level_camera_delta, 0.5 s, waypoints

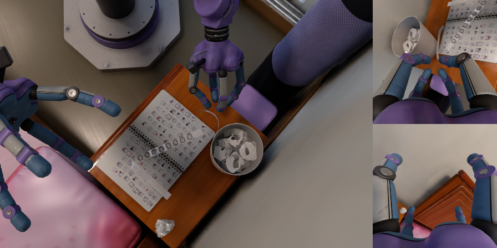R -191 554 27, 79 7 -60, -61 4 -79, 195, tips 0 -110 179, 109 0 179, 0 109 179, -109 0 179. L 78 952 217, 6 68 -73, -98 -8 -15, 34, tips 0 27 179, 26 0 178, 0 -26 178, -26 0 179. Camera 1050, -1 99 16, 100 1 0

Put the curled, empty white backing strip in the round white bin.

R500500500 L489525492530497497501t500500500i500500501m500500501r500500500
